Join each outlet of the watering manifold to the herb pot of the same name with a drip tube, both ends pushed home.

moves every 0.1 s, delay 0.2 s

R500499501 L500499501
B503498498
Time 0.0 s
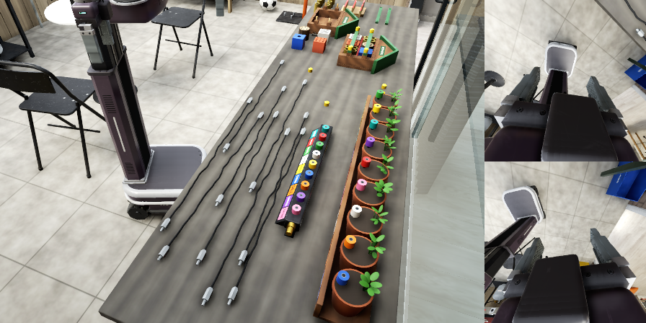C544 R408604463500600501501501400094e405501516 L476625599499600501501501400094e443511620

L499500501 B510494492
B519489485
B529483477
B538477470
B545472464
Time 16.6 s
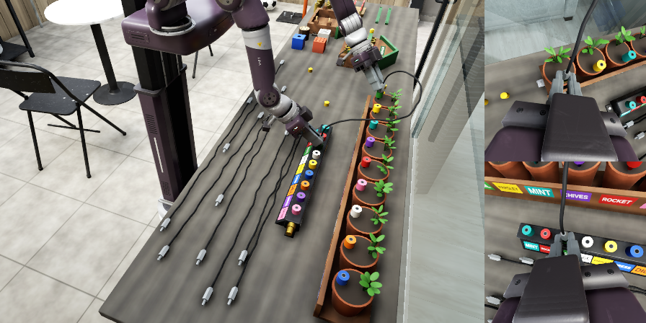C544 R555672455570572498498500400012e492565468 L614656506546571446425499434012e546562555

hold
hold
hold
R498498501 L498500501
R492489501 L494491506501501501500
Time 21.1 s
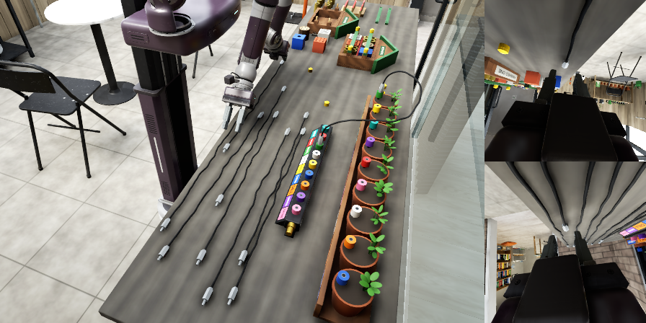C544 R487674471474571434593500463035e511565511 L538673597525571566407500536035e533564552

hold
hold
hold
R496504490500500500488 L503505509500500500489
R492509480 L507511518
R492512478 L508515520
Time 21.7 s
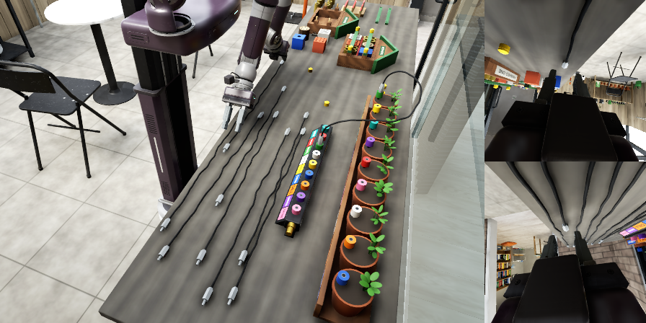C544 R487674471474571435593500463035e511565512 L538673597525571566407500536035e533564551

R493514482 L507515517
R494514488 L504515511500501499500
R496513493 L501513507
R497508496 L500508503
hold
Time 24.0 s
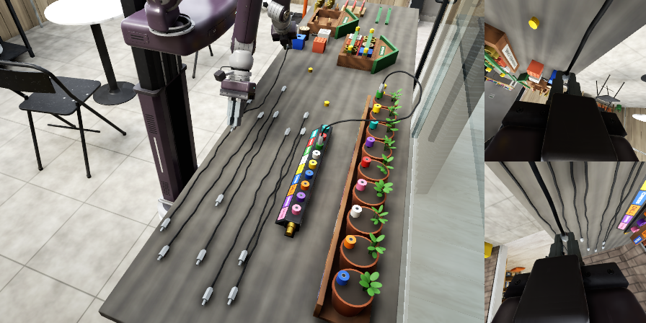C544 R491660461489588455588487453012e499542489 L546659595527581552404522516012e532545564

R517467492512504486500 L516467477488491491500
R516467491512504486500 L516467477488491491500
R516467492512504486500 L516466476488491491500
R517466491513504486500 L516466476487491491500
R518467492513504486500 L517467476487491492500e484474505
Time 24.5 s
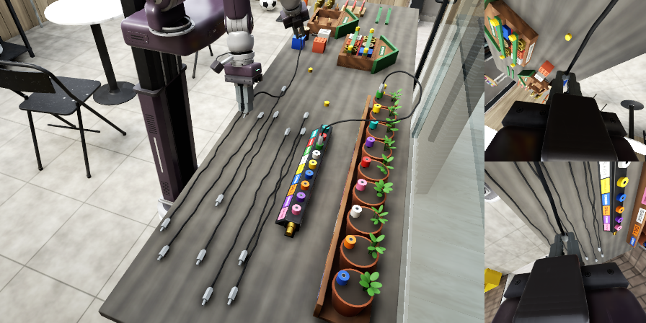C544 R500643457510597477579478443012e480521480 L555641583533586539408539493012e522526566

R521468492513505486500 L516468474487490492500
R525469493512505486500e487488496 L516470470487490491500
R528473495512505487500 L514473466486490491500
R531475496512505488500 L512475463486490492500
R536479497512506488500 L510480458485490493500
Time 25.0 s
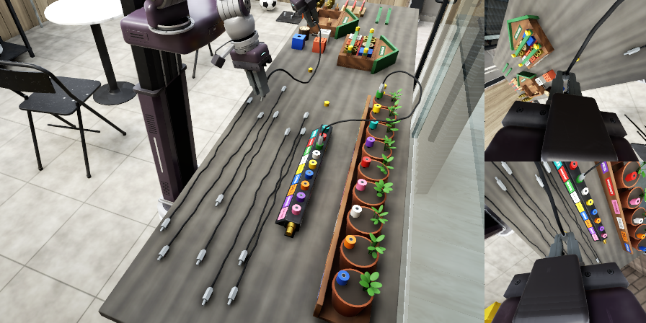C544 R512626453533594497568474431012e469510477 L564625568542587526419549467012e513513568

R540484499511506489500 L508486454485490493500
R544489501510506490500 L506491450485491494500
R548494503509506492500 L503496447484491495500
R550500506508507493500 L501501445484491496500
R551504507507507494500 L498506444485492496500
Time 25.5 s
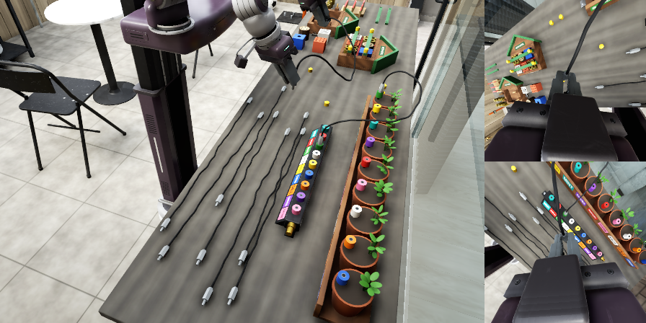C544 R533618452550586511555479419012e473510473 L569617544550586511434546441012e508511564

R550508508506506496500 L496510445486493497500
R550511509505506497500 L494513446487493497500e502520475
R550513510504506498500 L494515446487494498500e502521472
R550514510504506498500 L494516446487494498500
R550514510504506498500 L493516447487494498500
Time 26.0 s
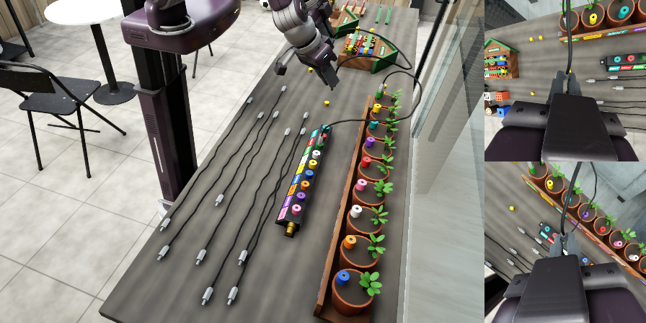C544 R560622456557581515544486411012e488519470 L568621515555583498448533421012e508519552

R549514510504506498500 L493517448487494497500
R546516510504506498500 L494520450487494497500
R543519510504506498500 L494526454488494497500
R534520508504506497500 L495530465489495497500
R524520506504505496500 L497533476490495497500
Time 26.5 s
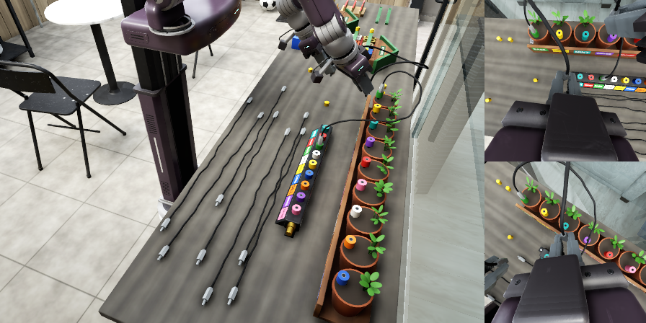C544 R585631461559579516535492407012e505532470 L566631486560579487460516410012e507533537

R514520504504504496500 L498536486492496497500
R507520504503503496500 L498537494494496497500
R503520503503502496500 L499538499495497497500
R501520503502502497500 L500538501495497498500
R500517502502502497500 L500535502496497498500
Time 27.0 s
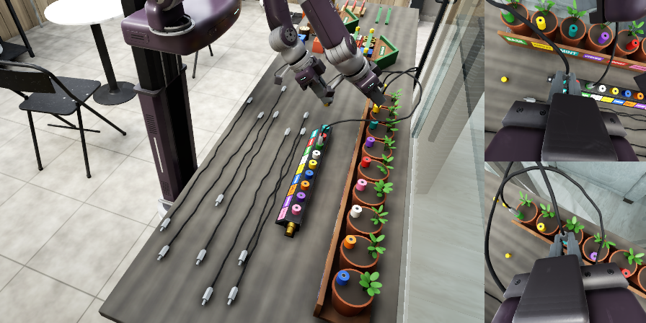C544 R595641462565574517528498404012e512546470 L565649476565573482469505405012e506554529

R499514501502502497500 L500529503496498498500
R499508501e498513499 L500517503e502516498
Re498506500 L499506504e502504498
Le501500498
hold
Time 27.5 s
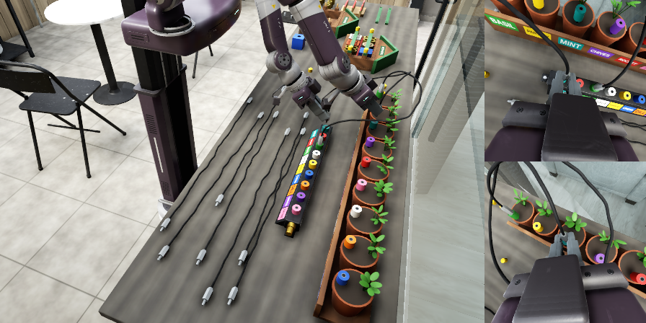C544 R596649462569570518525500403012e512555469 L565663475568570480472499404012e506569528

hold
hold
R499499502 L500500502
L500499503
R499498503 L500499503
hold
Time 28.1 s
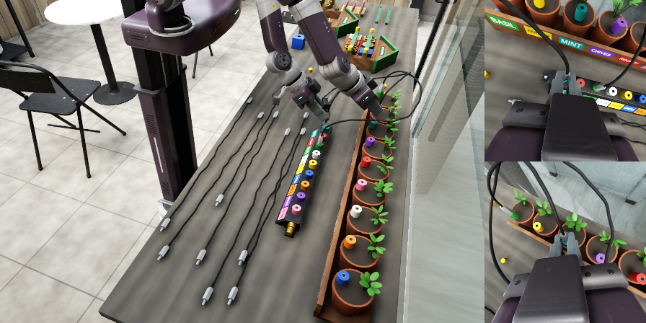C544 R596649463569571517525500403012e512556470 L565663476568570480472500404012e506569528

hold
hold
R499506501 L500503500
R499511501 L501508499
R500511501 L501509499
R500508501 L501507500
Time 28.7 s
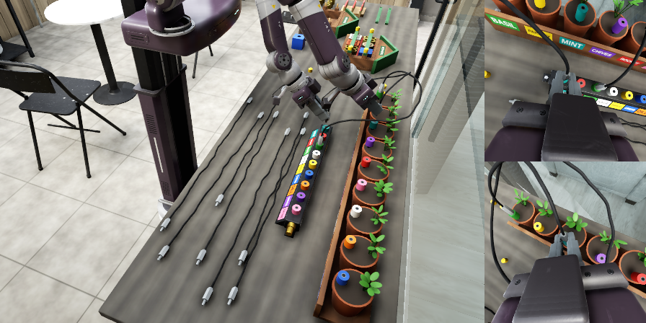C544 R596649463569571517525500403012e512556470 L566664476568570480472500404012e507570528

R499507502 L500506501
R499506502 L499506502
hold
R499502501
hold
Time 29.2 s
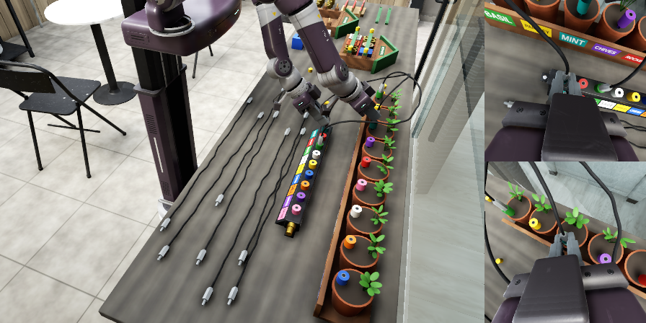C544 R596654463569570517525500403012e513561470 L566668476568570480472500404012e507574527

hold
hold
R499504501 L499503501
R499507501 L499506501
R499509501 L499508501
R498510501 L499509501
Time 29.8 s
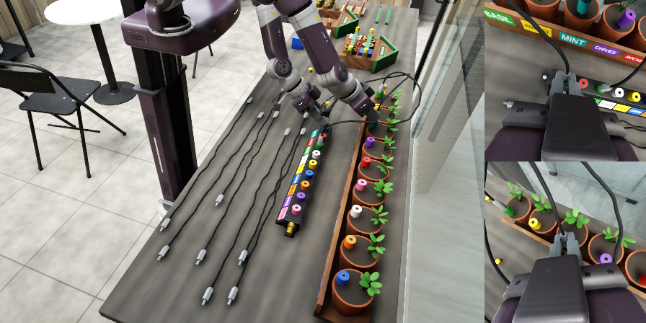C544 R596655463569570518525500403012e513562469 L566668476569570480472500404012e507575527

R498513501 L499510501
R498515501 L499512501
R498517501 L499513501
R498519501 L499515501
R498518501 L499516501
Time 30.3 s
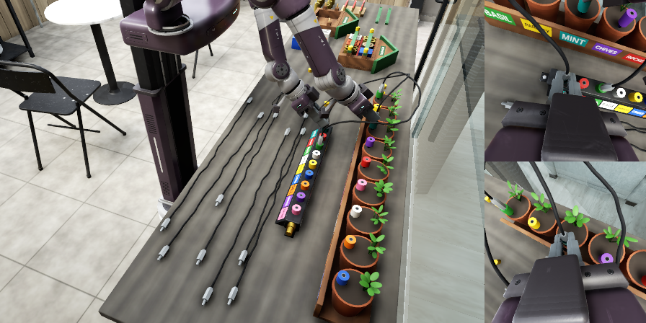C544 R596656463571568517525499403012e513564469 L566669476570568480473499404012e507577527

R498519501 L499516501
R498518501 L499513501
R498516501 L499511501
R499511501 L500508501
R499506501 L500504501
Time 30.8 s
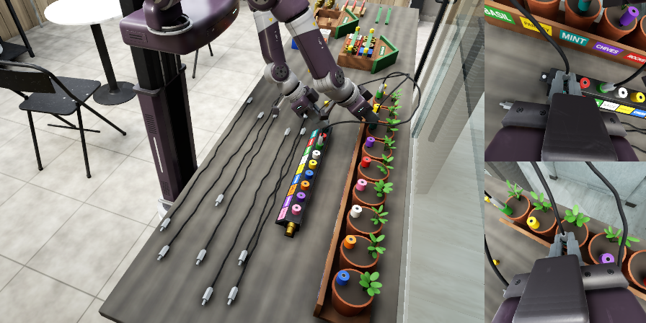C544 R596657463572568517525499403012e513566469 L566671476571568480473499404012e507579527

R499502502 L500500501
R499498501 L500498501
L500497501
R499497501
hold
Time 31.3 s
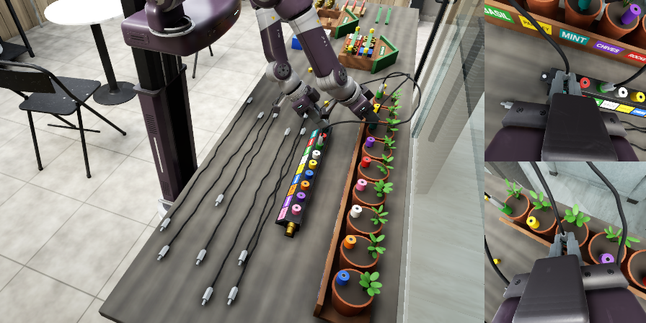C544 R596657463569570518525500403012e513563469 L566671476569570480472500404012e507577527

hold
L499498501
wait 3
R499498501500500500512 L499499502500500500512
hold
R498499502
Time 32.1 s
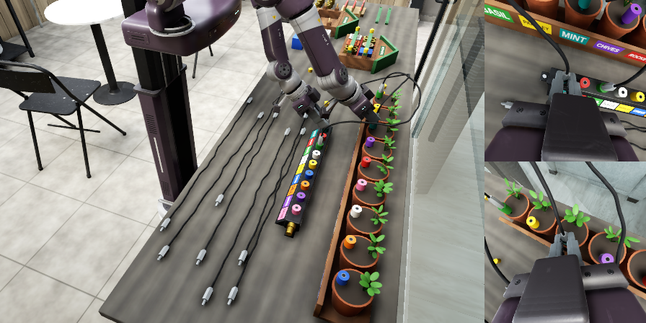C544 R596657463569571518525500403012e513563469 L566671476568571480472500404012e507576527

hold
hold
hold
hold
L499499501
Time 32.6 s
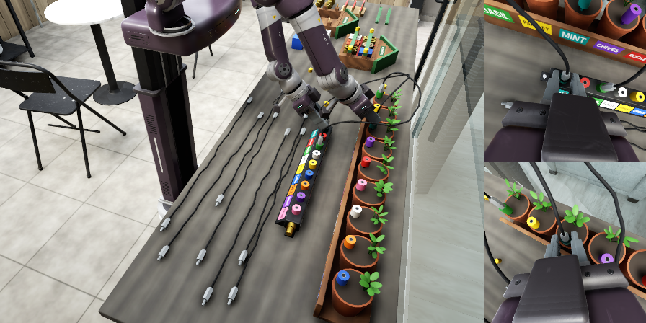C544 R596656463569571518525500403024e514562469 L566670476568571480472500404024e507576527

R496495500 L496495502
R488484499499500501500 L489483504501501500500
R479472497497499502500 L483472506503502501500
R471462495496497504500 L478466508505504502500
R466456495495496506500 L478465509507506503500
R465454494494496507500 L482469508509507504500
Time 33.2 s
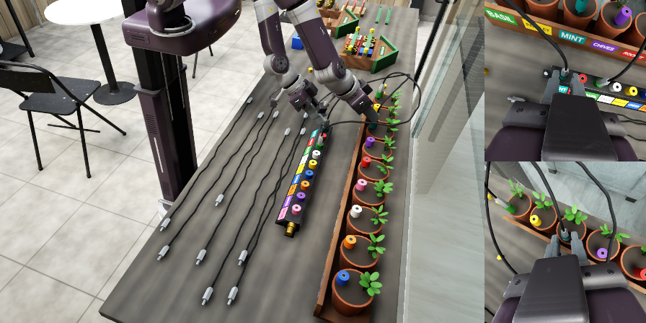C544 R592650462568572517525499403024e511555469 L562664477567571480471501404024e505569528

R465458494492495508500 L488474511511508505500
R466466496489493508500 L494478519514509505500
R467477499486492506500 L499483529516510505500
R469489502483491504500 L503488538517510505500
R472497505482490503500 L506492543517510504500
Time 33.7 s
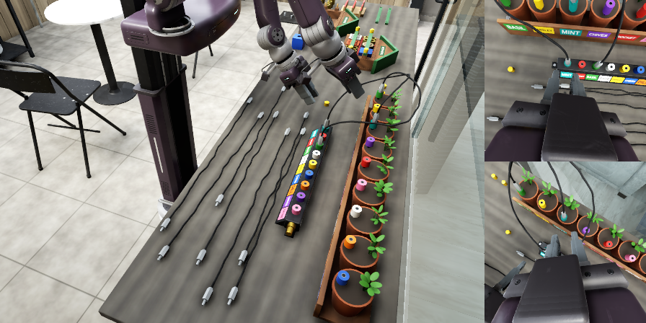C544 R574629458558581512534489407024e500529471 L554649482559579485457515411024e503549530

R474501505483490503500 L508495546517509504500
R474503505483491504500 L509496546517510504500
R475505505484492505500 L510497546517510504500
R475506505484492506500 L509498547517510504500
R476507505485493507500 L509499547517510505500
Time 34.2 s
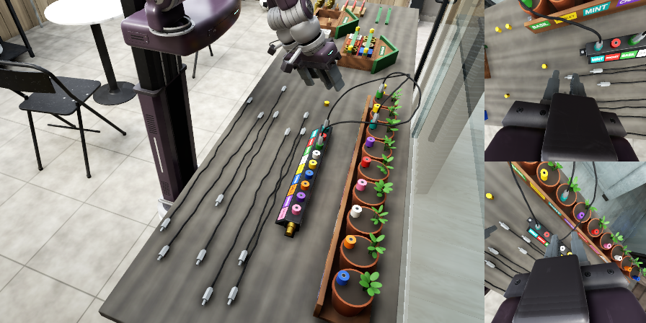C544 R560627459553585495550464421024e489523478 L557645503551586499440535428024e508537536

R477508505486493508511 L509499546517511506511
R478510505487494509500 L509501547516511506500
R479511505488495510500 L509502547516510506500
R480513505489496511500 L509503546516510507500
R480514505489496512500 L509504546516511507500
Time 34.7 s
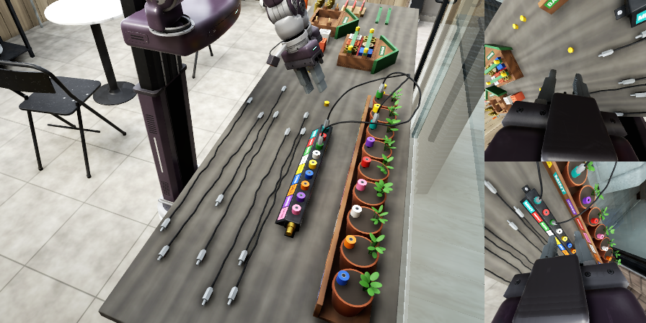C544 R548631460544587479565453440035e483524485 L561645527543589516424545454035e516532542

R481516505490497513500 L509505546515511508500
R482516505490498513500 L509506546515511508500
R482518506491499514500 L509507546515511508500
R482519506491500516500 L509508545515511508500
R483519505492500517500 L509509545514510509500
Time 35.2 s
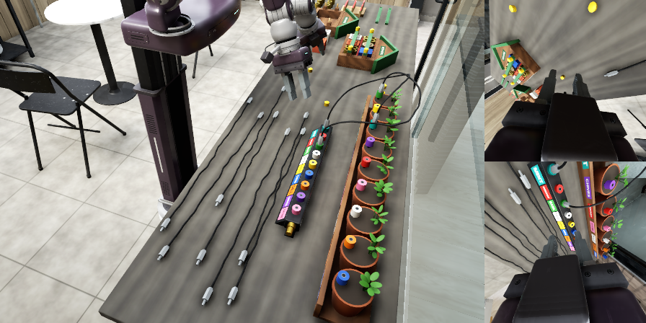C544 R538639462527589464578458454035e490525489 L566648551535588532411542482035e526533547

R484520505492501517500 L509510544514510509500
R484521506492501517500 L509510544514511509500
R484521506492501518500 L509510544514511510500
R484522505493501518500e530530512 L509511543514511510500e512510509
R486523504493501517500e517518506 L508514538514510509500e522523510
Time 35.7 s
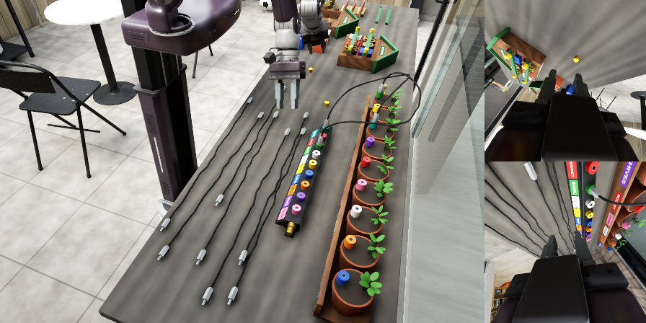C544 R529650465500586450588477459035e505534495 L570653574528583548404526509035e536538555

R490525503492499514500e520539512 L506519529514510507500
R493527501492498512500e520540512 L503523519513510506500
R496525500493497509500 L501523510511508505500
R497519499495497505500 L499518504508506503500
R498510499 L498509501
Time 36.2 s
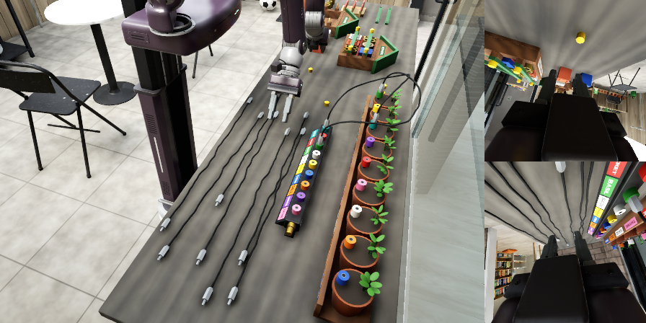C544 R523663467476575438592497461035e518552501 L574662592524575562405506531035e546551559

L498502500
hold
R499499500500500500500
hold
hold
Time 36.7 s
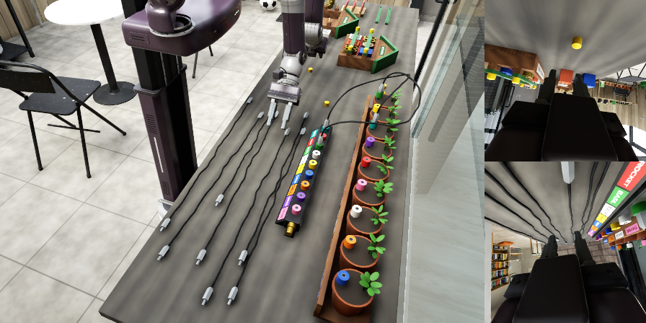C544 R523668466475571434593499464035e520560503 L574667593526571566407500536035e547558558

hold
hold
R498499499 L498498499
L498498498
R498499499
hold
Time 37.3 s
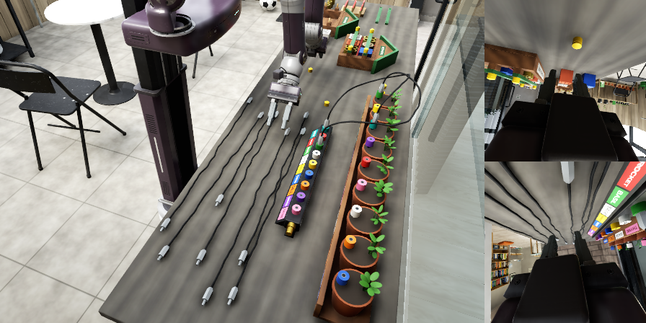C544 R523668466474570434593500464035e520560503 L574667592526571566407501536035e547558558

hold
hold
B500497500
B502489500
B503479500
B504468500
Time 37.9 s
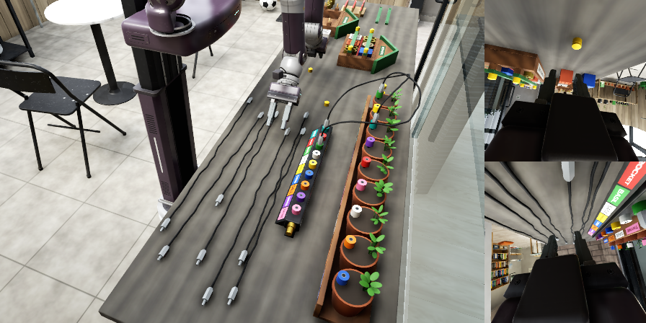C544 R522667466474570434593500464035e519560502 L574667592526571565407501536035e547558557

B506459500
B507451500
B508444500
B508439500
R499499500 B509434500
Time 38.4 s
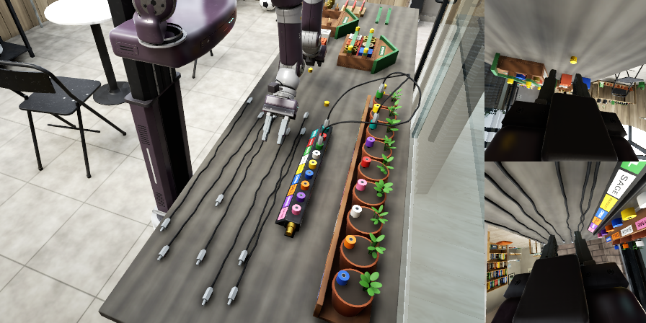C544 R517668445474570434593500464035e515560485 L569667571526571566407501536035e543558539

B510432499
B510431499
B510431500
B509433500
B509437500
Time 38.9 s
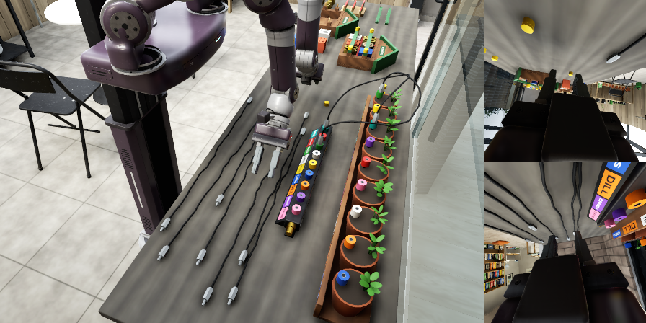C544 R509668410474570434593500463035e507559451 L561667536526571566407501536035e535558505

B508442500
B507449500
B506457500
B505465500
B503474500
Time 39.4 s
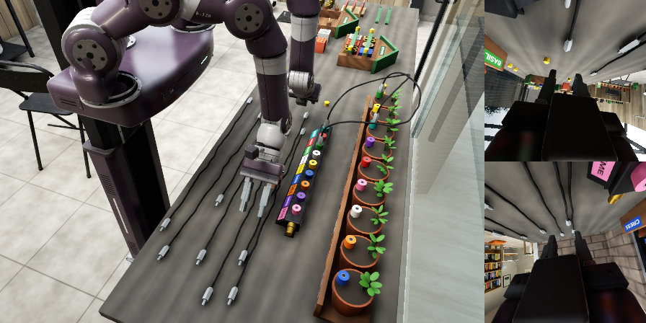C544 R501668380474571434593500463035e499559419 L553667506526571566407501536035e527558474

B502485500
hold
hold
R499506498500500500489 L502508509500500500489 B500500500
R497514491 L504515514
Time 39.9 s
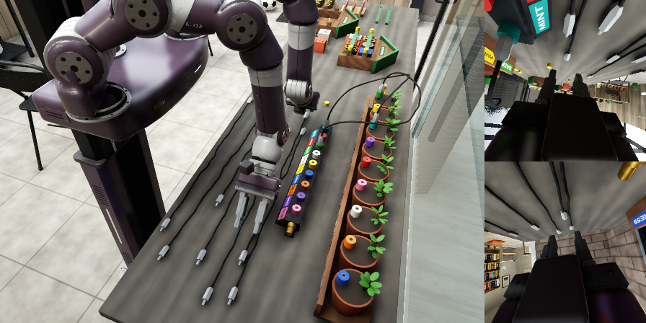C544 R499668370474571434593500463035e496559408 L551667496526571566407501536035e524558462

R495520484 L506520517
R494522483 L507522518500501500500
R495520487500500500500 L505521516
R497517493 L502518512499500500500
R497514495 L501515508
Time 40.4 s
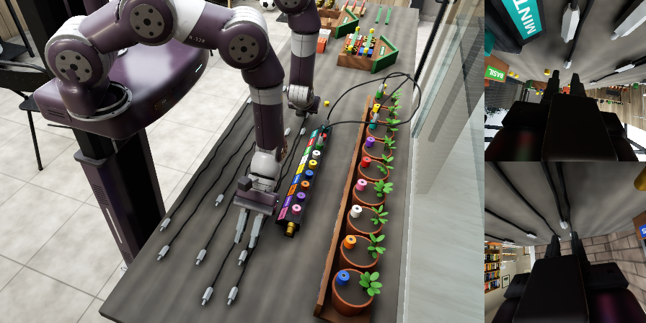C544 R498677365474571434593500463024e497567403 L554676505526571566407500536024e527566468

R497512496 L501512505
R498507497 L500506502
L499501500
hold
R499499501500500500475 L498499500500500500475
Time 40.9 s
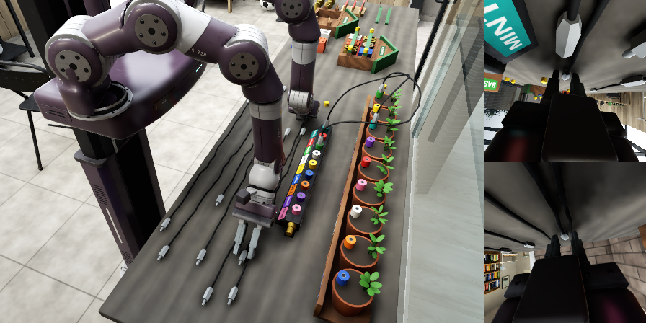C544 R497683363474571434593500463024e498574401 L555683508525571565407500536024e529573471

L499499500
R499499500
hold
hold
hold
R500486503502502497500 L498485497497498499500
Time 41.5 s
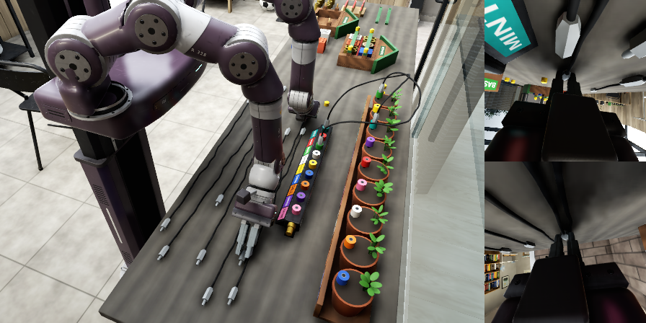C544 R497683363474571434593500463012e498574401 L555683508525571565407500536012e529573471

R501471507504504495500 L496471494493496498500
R501458511508505493500 L494458494489495497500
R499453514511506493500 L492453495485494495500
R499453515513507493500 L493453497483493494500
R498457516514507494500 L493457500483493494500
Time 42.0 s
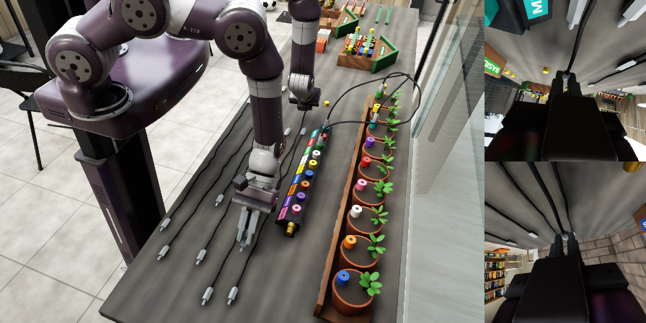C544 R498670366477578442591496458012e496561401 L554670506525578558405508531012e527561473

R499459516515507495500 L493459501483493494500
R499459516515507496500 L493459501482493493500
R498458516515507495500 L493459501482494493500
R498458517515507495500 L492459501482494493500
R500459518516507495500 L492460500482494494500
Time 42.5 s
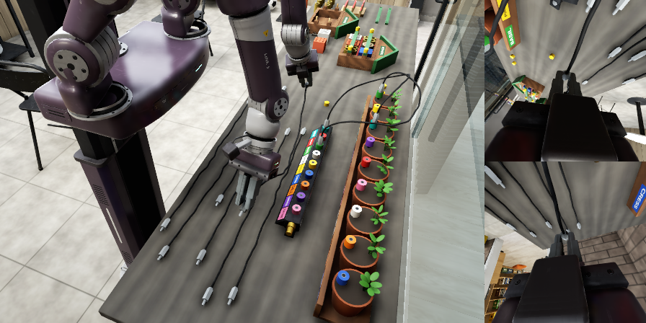C544 R498648375480592466585499447012e486532397 L551648505531589534405528514012e514533485

R502461518515507494500 L493461499482493494500
R507464518514507493500 L496463497482493494500
R512467520514508492500 L497466494482493494500
R519471521513509491500 L499471491482493495500
R524475522512510490500 L500475488482492496500
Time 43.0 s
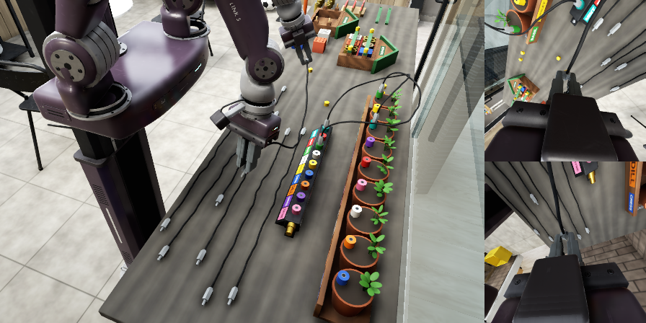C544 R500628385488599493578504437012e471512394 L548628505540591509409540491012e492517494

R531481523511511489500 L502481485482492498500
R538487524510512487500 L504486482482492498500
R544493524508513486500 L507492479483492499500e502499501
R548499524507514486500 L508498476484493500500e510501501
R552505523506514486500 L509504474486493501500e516504500
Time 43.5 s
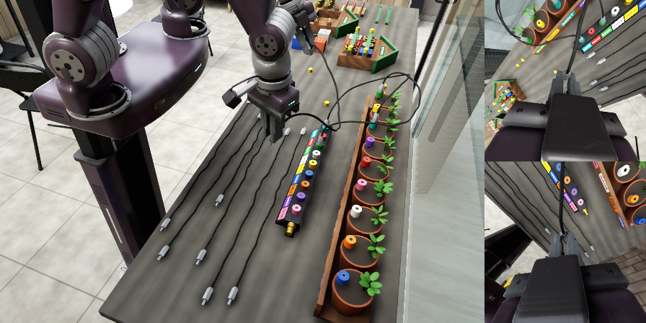C544 R516618397508599512564504424012e465508395 L549619497546588487415539465012e482512495

R554510522504514486500 L509509474487493501500e519507499
R554512521503514486500 L509512473488494502500e522509498
R554514520502514486500 L510514473488494502500e522511496
R554514520502514486500 L510514472489494502500e520514495
R554514520502514486500 L509514473489494502500e518517494
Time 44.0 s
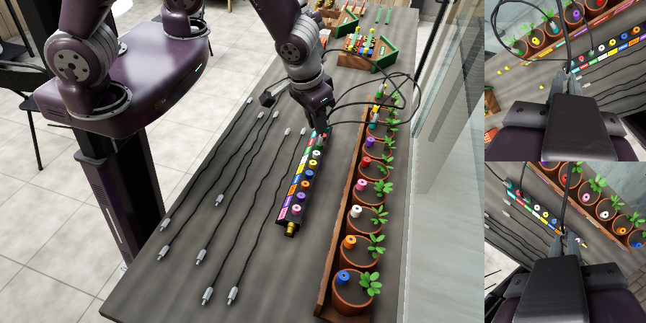C544 R543623408534593513543497410012e476515400 L554623483546584472420526446012e490515494

R553515520502514486500 L509518473488494502500e516522494
R551517519503514486500 L509522474488494502500
R543519516503512487500 L507529478489495501500
R533520513503510488500 L505535484491495500500
R521519509503507491500 L502538490492495499500
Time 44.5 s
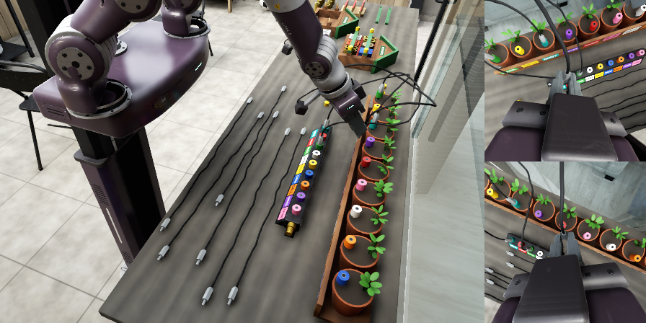C544 R570632418557582505518494402012e490530408 L561633470547579460426510434012e500524491

R511518505504505493500 L499538494494496499500
R504518502504504494500 L498538497495497499500
R501518500503503495500 L498538499496497499500
R499517500502502496500 L498535500496497499500
R499514500502502497500 L498529500497498499500
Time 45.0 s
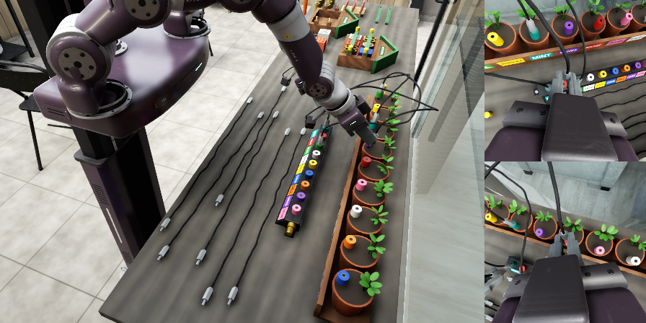C544 R578643421568574503506498400012e495545412 L562653465550573453431501428012e509544491

R499508500501501498500 L498517500
Re498507499 Le503506500
R498498499
L497499499
hold
